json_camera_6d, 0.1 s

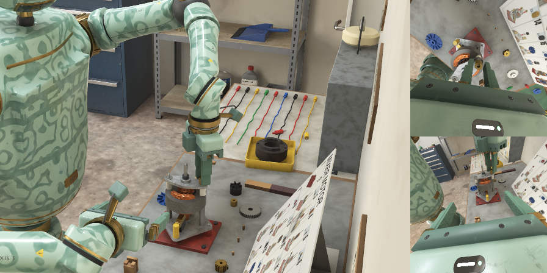R -133 145 1040, 26 -16 95, 96 15 -23, 110. L -5 90 1240, -2 89 46, 36 43 -82, 23. Base. Camera 823, 2 -89 -46
{"right": {"position": [-0.133, 0.145, 1.040], "rotation": [0.104, -0.977, -0.187, 0.961, 0.147, -0.234], "gripper": 0.110}, "left": {"position": [-0.005, 0.090, 1.240], "rotation": [0.932, -0.148, 0.332, 0.363, 0.434, -0.825], "gripper": 0.023}, "base": [0.000, 0.000, 0.000]}

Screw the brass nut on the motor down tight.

{"right": {"position": [-0.133, 0.145, 1.040], "rotation": [0.104, -0.977, -0.187, 0.961, 0.147, -0.234], "gripper": 0.110}, "left": {"position": [-0.005, 0.089, 1.241], "rotation": [0.932, -0.148, 0.332, 0.363, 0.434, -0.825], "gripper": 0.010}, "base": [0.000, 0.000, 0.000]}
